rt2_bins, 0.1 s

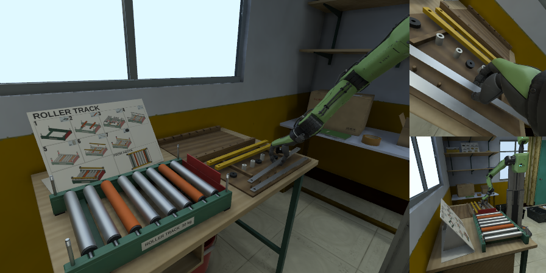R 219 -499 26, -5 0 -100, 35 -94 -1, 15, tips 15 31 124, 24 60 125, 7 61 125, -10 41 58. Base. Camera 884 148 445, -40 -85 -34, -91 41 4

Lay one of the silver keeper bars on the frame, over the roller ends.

0 129 128 136 126 126 128 255 128 128 128 128 128 128 128 128 128 128 128 128 128 128 128
